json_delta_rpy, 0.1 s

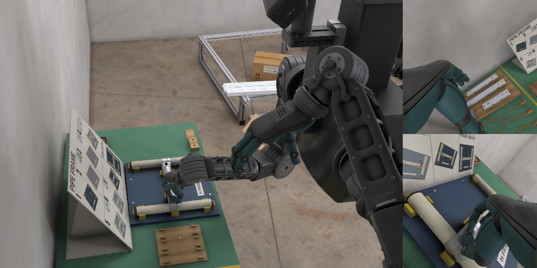R 423 -202 800, 0 0 -100, 34 -94 0, 1, tips 18 34 106, 22 56 108, 7 45 64, -9 43 57. L 293 247 1297, 0 0 -100, -100 0 0, 96, tips 15 12 123, 21 -106 124, 4 -106 125, -13 -107 122. Base. Camera 544 908 1848, -15 -80 -58, -99 17 2

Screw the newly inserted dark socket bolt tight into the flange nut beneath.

{"right": {"position": {"x": 1.5, "y": -0.2, "z": 0.7}, "rotation": {"roll": 0.1, "pitch": -0.3, "yaw": 11.6}, "grip": 0.05, "thumb": {"thumb_x": 0.0, "thumb_y": 2.6, "thumb_z": -1.1}, "index": {"index_x": -0.1, "index_y": 2.0, "index_z": -0.1}, "middle": {"middle_x": 0.0, "middle_y": -0.9, "middle_z": 3.8}, "ring": {"ring_x": -0.1, "ring_y": -1.0, "ring_z": 2.8}}}
